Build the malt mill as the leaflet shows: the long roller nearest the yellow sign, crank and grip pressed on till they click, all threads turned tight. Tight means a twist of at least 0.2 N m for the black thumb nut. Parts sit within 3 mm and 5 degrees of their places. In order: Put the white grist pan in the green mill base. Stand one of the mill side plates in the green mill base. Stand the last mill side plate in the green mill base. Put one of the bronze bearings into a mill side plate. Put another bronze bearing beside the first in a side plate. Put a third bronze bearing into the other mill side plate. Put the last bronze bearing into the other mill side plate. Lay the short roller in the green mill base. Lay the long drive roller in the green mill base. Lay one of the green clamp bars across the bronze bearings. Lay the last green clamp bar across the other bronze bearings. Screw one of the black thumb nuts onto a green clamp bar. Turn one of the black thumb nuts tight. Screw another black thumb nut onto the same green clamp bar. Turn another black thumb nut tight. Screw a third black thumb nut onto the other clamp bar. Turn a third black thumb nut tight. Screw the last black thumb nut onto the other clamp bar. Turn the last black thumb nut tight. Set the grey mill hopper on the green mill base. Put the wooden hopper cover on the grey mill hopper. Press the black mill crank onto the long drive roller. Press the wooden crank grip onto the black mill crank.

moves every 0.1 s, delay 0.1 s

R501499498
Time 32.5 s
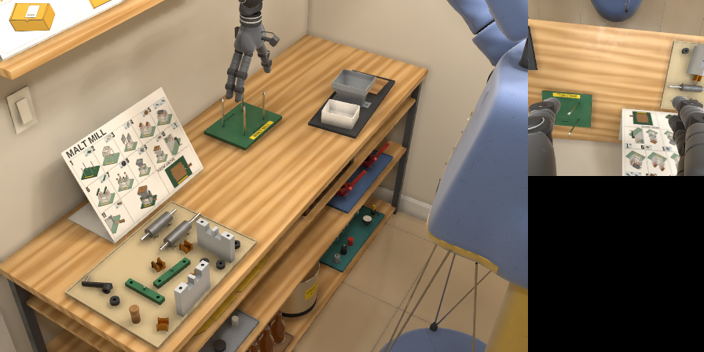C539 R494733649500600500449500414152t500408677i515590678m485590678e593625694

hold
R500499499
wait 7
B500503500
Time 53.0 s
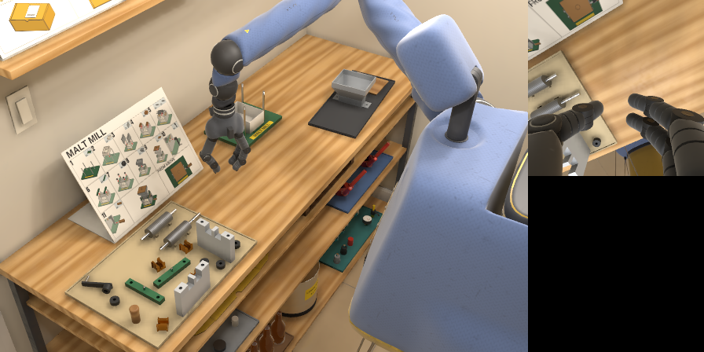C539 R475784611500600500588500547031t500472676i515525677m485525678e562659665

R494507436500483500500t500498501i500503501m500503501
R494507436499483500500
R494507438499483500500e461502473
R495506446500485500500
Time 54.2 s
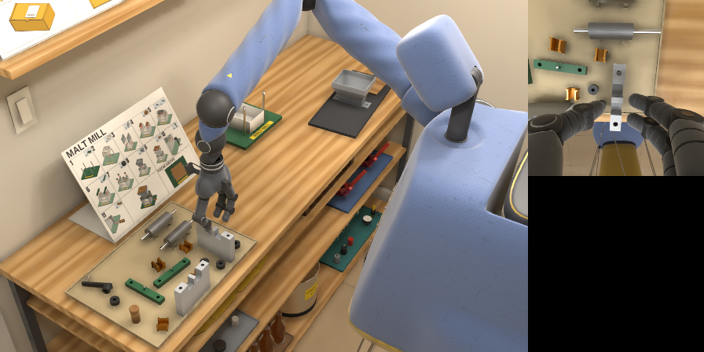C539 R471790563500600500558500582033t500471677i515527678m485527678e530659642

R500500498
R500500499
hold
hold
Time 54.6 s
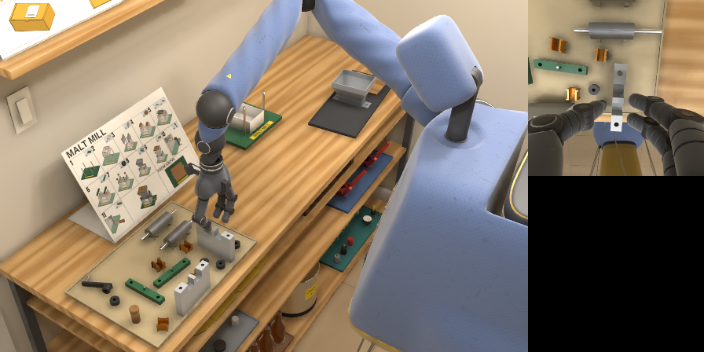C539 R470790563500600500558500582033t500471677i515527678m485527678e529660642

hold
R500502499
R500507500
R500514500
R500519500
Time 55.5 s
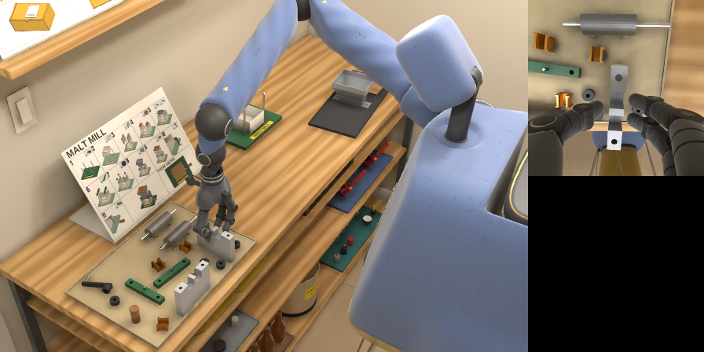C539 R471801563500600500558500582033t500471677i515527678m485527678e526667643

hold
R501500499
hold
R500499499
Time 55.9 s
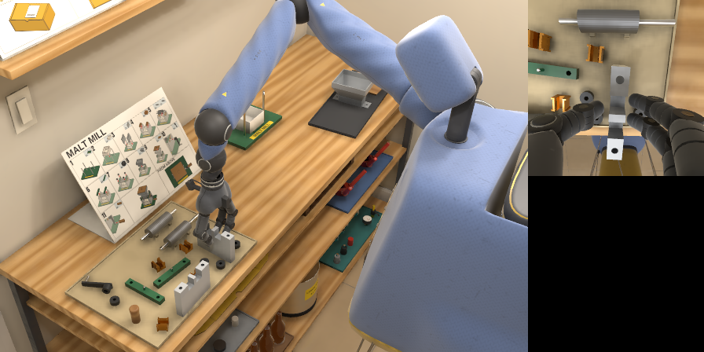C539 R471804563500600500558500582033t500471677i515527678m485527678e526669642

hold
hold
Rt500508500i500491500m500491500
Rt500512500i500488500m500488500
Rt500505500i500496500m500496500
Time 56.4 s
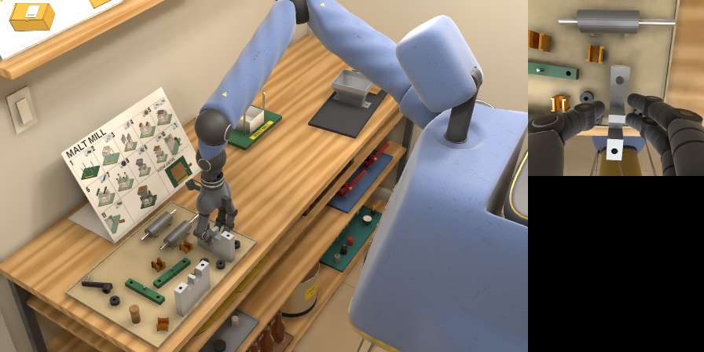C539 R470804563500600500558500582025t500476677i515523678m485523678e526669642

Rt500506498i500495498m500495498
Rt500514493i500489495m500489495
Rt500522489i500481492m500481492
R500495499t500523489i500481492m500481492
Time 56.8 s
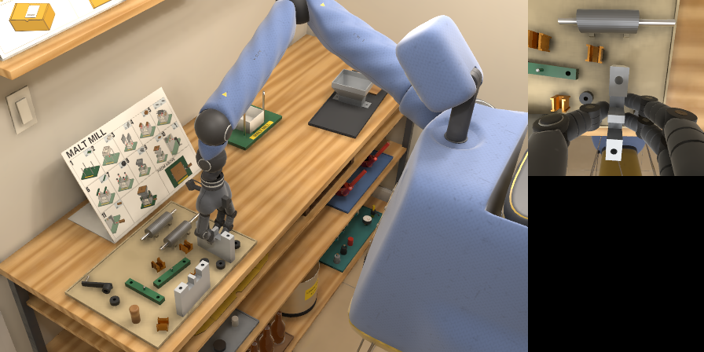C539 R471804563500600500558500582015t500481675i515519677m485519677e526669642

R500488500i500481492m500480492
R501479507
R502469517
R502462531
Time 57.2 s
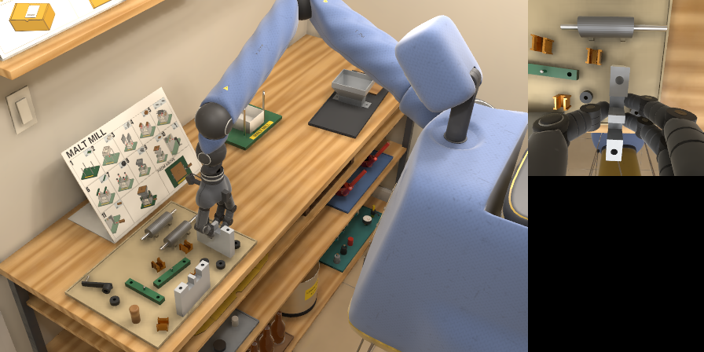C539 R471799566500600500558500582014t500482675i515518677m485518677e528666643

R503463545e538478522
R503467556e542481524
R503472560501499499500e541486523
R503476561e539491521
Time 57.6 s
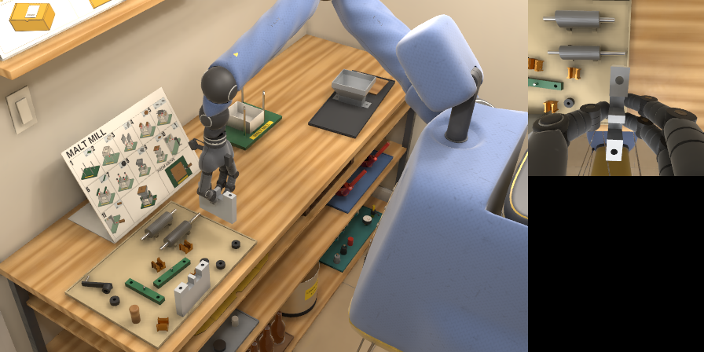C539 R472785587500600500557500582014t500482675i515518677m485518677e544657653

R503479562e538493520
R504481564e536495518
R504483563e533496515
R504485563501499500500e529498512
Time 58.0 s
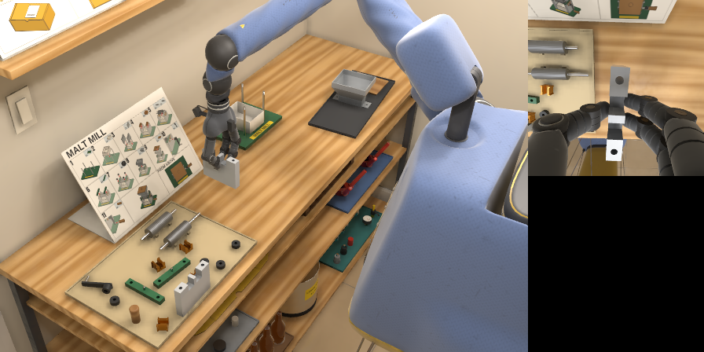C539 R473777615501600500557500582014t500482675i515518677m485518677e561653662

R503485564502499500500e526499511
R503487564e522500509
R503488565e519499507
R504488565
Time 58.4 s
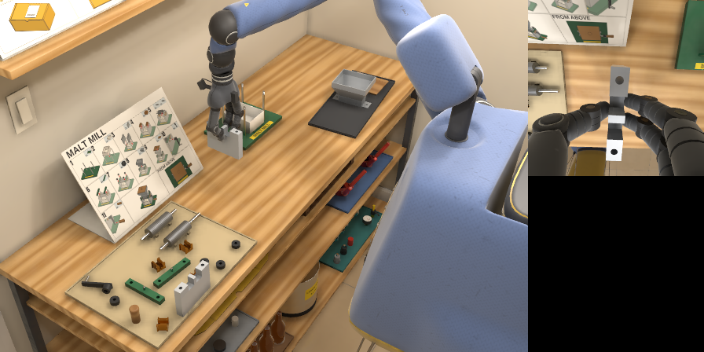C539 R474772644501600500556500583014t500482675i515518677m485518677e573652667

R504489565502499500500
R504491564
R503492564e501503502
R503492564e496502500
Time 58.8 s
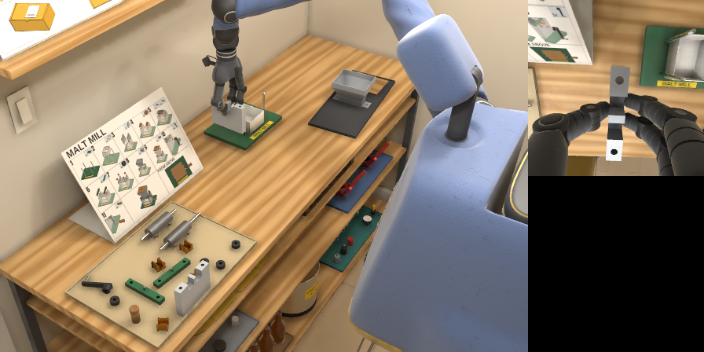C539 R475769673501600500555499583014t500482675i515518677m485518677e580653670

R503493564502499500500
R503495559
R502497550
R501498537
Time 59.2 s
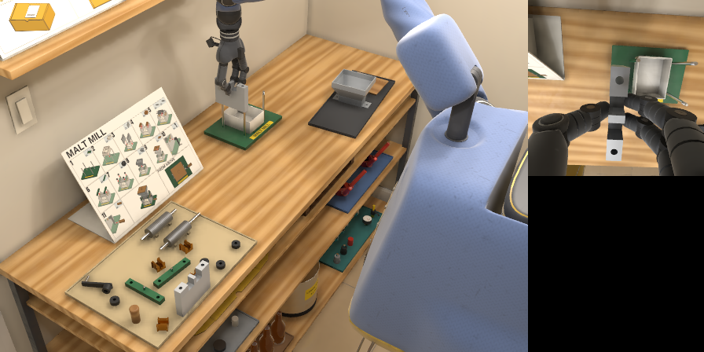C539 R476768701501600501555499584014t500482675i515518677m485518677e580654670

R501500522
R501500509
R500498502
R500497500
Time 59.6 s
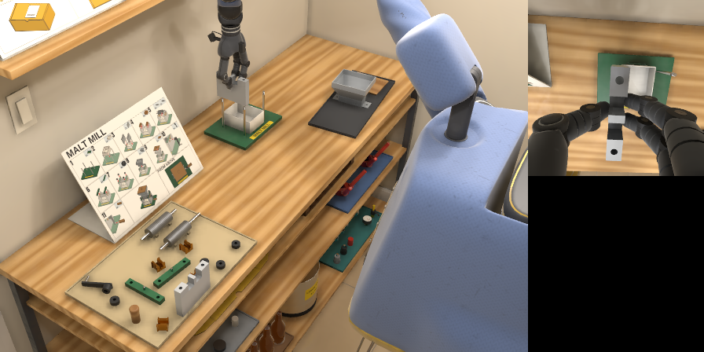C539 R477769710501600501555498584014t500482675i515518677m485518677e577656670

hold
hold
hold
R500498498
R500500497
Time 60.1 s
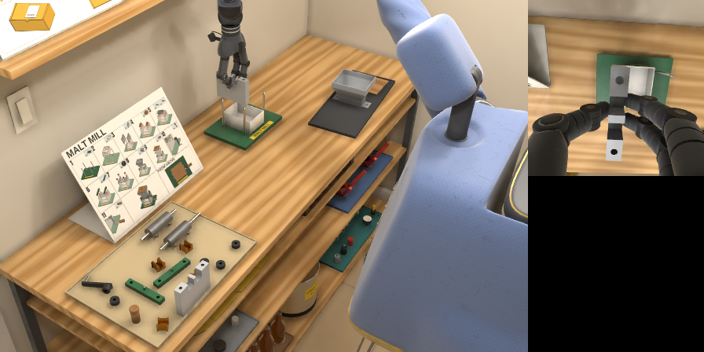C539 R476769710501600502555498584014t500482675i515518677m485518677e577656670

R501502497500499500500
R501502498
R501502498
R501502498
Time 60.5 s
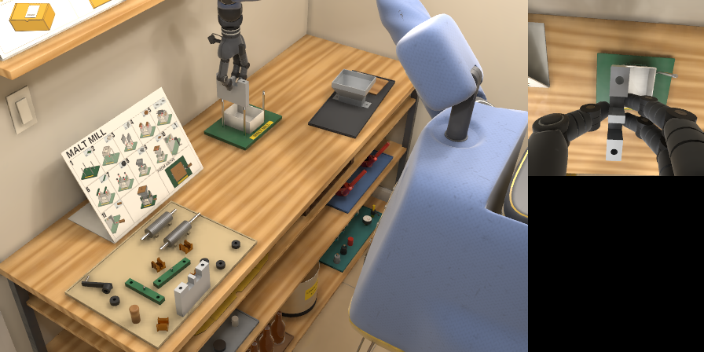C539 R476771710501600502554498584014t500482675i515518677m485518677e577657671

R500502498
R500502498
R500502498
R501502499
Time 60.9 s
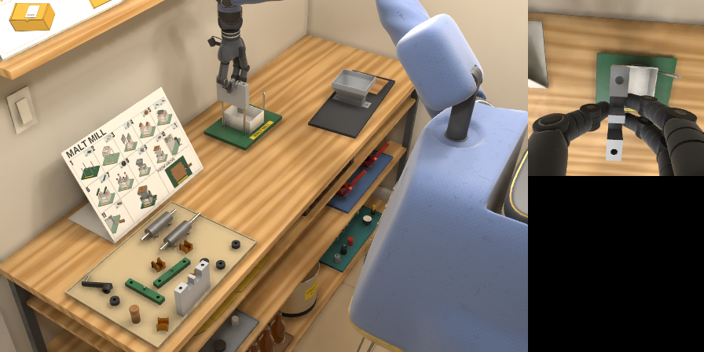C539 R476774710501600502554498584014t500482675i515518677m485518677e577658671

R501502499
R501500499
hold
R500497497
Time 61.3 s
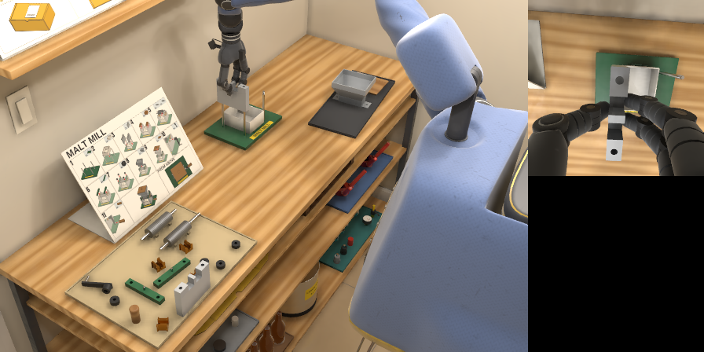C539 R476776710501600502554498584014t500482675i515518677m485518677e576660672

hold
R500498498
R500498499
R501497499
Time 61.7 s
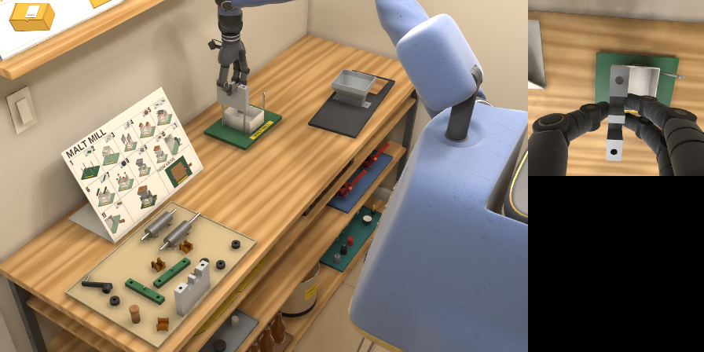C539 R476776710501600502554498584014t500482675i515518677m485518677e576660672

R502497498
R501497498
R500497498
R499498498
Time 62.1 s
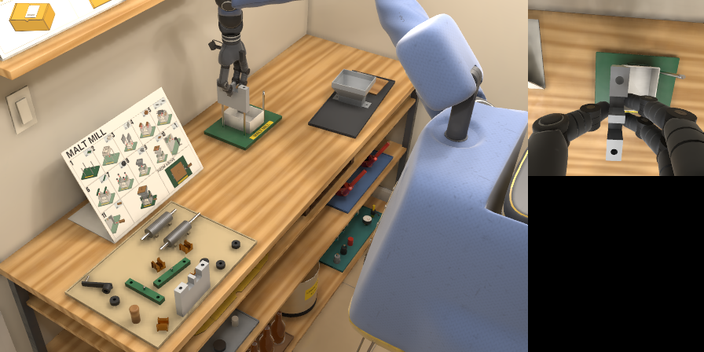C539 R477776710501600502554498584014t500482675i515518677m485518677e577660672

hold
hold
R501497499
hold
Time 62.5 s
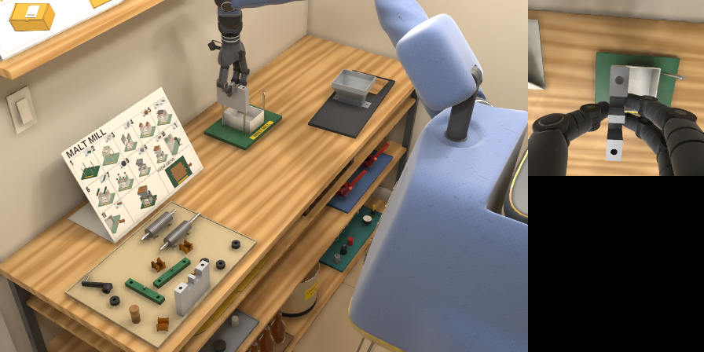C539 R476777710501600502554498584014t500482675i515518677m485518677e576660672

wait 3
R501496498
hold
hold
R500500498
